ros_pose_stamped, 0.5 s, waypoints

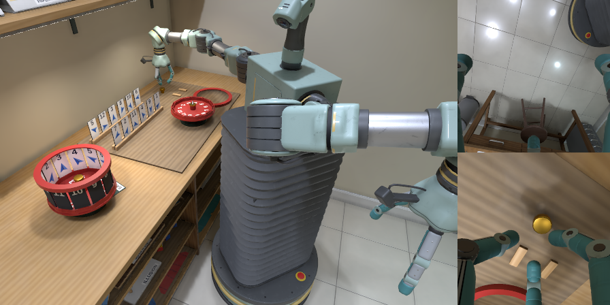R 245 -800 85, 0 1 -100, -72 -70 -1, 40, tips 0 -28 146, 24 14 146, -24 14 146. L 165 586 340, 0 0 -100, 0 -100 0, 142, tips 0 82 147, 71 -41 147, -71 -41 147. Base. Camera 587 713 759, -36 -71 -61, -90 43 3
right_pose: {position: {x: 0.2453, y: -0.8001, z: 0.0855}, orientation: {x: -0.921, y: 0.389, z: 0.005, w: 0.006}}
right_gripper: {position: 0.0397}
right_thumb: {thumb_x: 0.0000, thumb_y: -0.0278, thumb_z: 0.1463}
right_index: {index_x: 0.0241, index_y: 0.0140, index_z: 0.1464}
right_middle: {middle_x: -0.0240, middle_y: 0.0140, middle_z: 0.1463}
left_pose: {position: {x: 0.1646, y: 0.5860, z: 0.3398}, orientation: {x: 1.000, y: -0.001, z: -0.002, w: 0.000}}
left_gripper: {position: 0.1421}
left_thumb: {thumb_x: 0.0000, thumb_y: 0.0820, thumb_z: 0.1466}
left_index: {index_x: 0.0711, index_y: -0.0410, index_z: 0.1465}
left_middle: {middle_x: -0.0711, middle_y: -0.0410, middle_z: 0.1465}
base: {forward: 0.0000, left: 0.0000, turn_left: 0.000}

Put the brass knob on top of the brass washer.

right_pose: {position: {x: 0.2479, y: -0.8144, z: 0.0738}, orientation: {x: -0.923, y: 0.384, z: 0.000, w: 0.000}}
right_gripper: {position: 0.0398}
right_thumb: {thumb_x: 0.0000, thumb_y: -0.0279, thumb_z: 0.1463}
right_index: {index_x: 0.0242, index_y: 0.0142, index_z: 0.1463}
right_middle: {middle_x: -0.0241, middle_y: 0.0142, middle_z: 0.1462}
left_pose: {position: {x: 0.1644, y: 0.5865, z: 0.3397}, orientation: {x: 1.000, y: -0.001, z: -0.001, w: 0.000}}
base: {forward: 0.0002, left: 0.0000, turn_left: 0.000}
